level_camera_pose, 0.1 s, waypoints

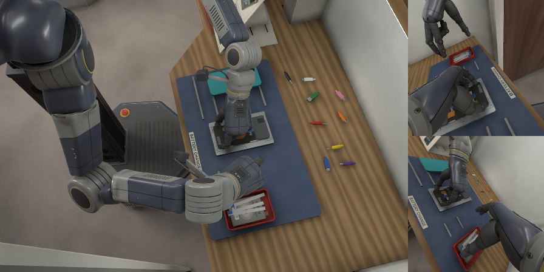R 51 802 206, 0 100 0, 73 0 68, 96, tips 15 -12 123, 24 106 124, 6 105 125, -10 41 65, -21 39 60. L 16 879 353, -31 95 -8, -21 1 98, 34, tips 17 -12 124, 16 -78 125, 6 -45 63, -10 -43 56, -22 -42 51. Base. Camera 920, -3 93 37, 100 4 0
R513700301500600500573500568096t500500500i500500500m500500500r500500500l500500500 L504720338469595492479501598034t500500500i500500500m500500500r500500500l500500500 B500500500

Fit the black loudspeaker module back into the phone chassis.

R513701301500600500573500568071i492500500m500438451 L504723339469595494478499598019t499482498i500516497r500501500l501501501
